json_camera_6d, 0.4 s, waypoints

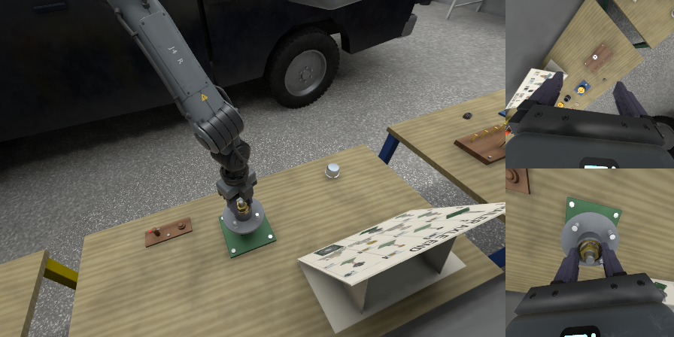R -33 103 651, 7 67 74, 73 -54 42, 43. L 852 -470 424, 10 81 58, -78 -30 55, 94. Base. Camera 696, -8 -67 -74
{"right": {"position": [-0.033, 0.103, 0.651], "rotation": [-0.680, -0.509, 0.528, 0.730, -0.541, 0.417], "gripper": 0.043}, "left": {"position": [0.852, -0.470, 0.424], "rotation": [-0.616, 0.510, -0.601, -0.782, -0.299, 0.547], "gripper": 0.094}, "base": [0.000, 0.000, 0.000]}

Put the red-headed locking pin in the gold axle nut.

{"right": {"position": [-0.068, 0.089, 0.629], "rotation": [-0.818, -0.424, 0.389, 0.575, -0.612, 0.542], "gripper": 0.035}, "left": {"position": [0.852, -0.470, 0.424], "rotation": [-0.616, 0.510, -0.601, -0.782, -0.299, 0.547], "gripper": 0.094}, "base": [0.000, 0.000, 0.000]}
